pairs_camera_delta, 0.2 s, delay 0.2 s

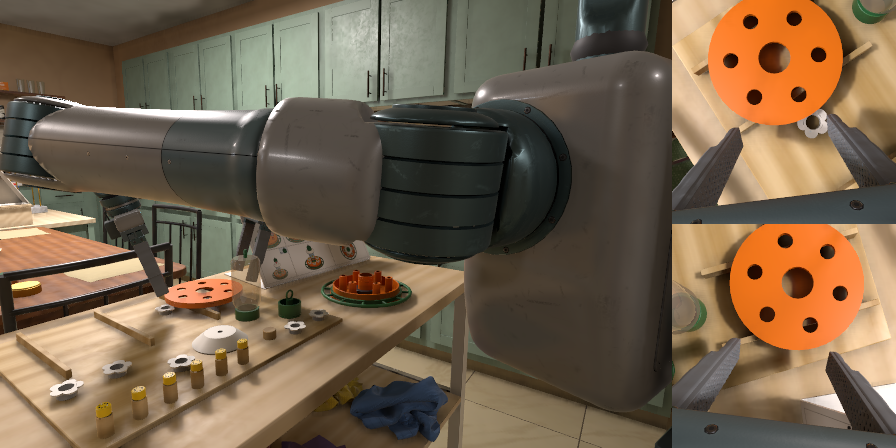R -213 110 952, -26 97 1, -49 -13 86, 97. L -380 125 868, 27 91 30, 48 15 -87, 95. Base. Camera 1154, 0 -99 -17

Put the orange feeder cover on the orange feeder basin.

R: position x=-4 y=+2 z=+3 rotation rx=+0.3 ry=+0.7 rz=+0.5 | L: position x=+0 y=+0 z=+0 rotation rx=+0.0 ry=+0.0 rz=+0.1 | base forward=+0 left=+0 turn_left=+0.0
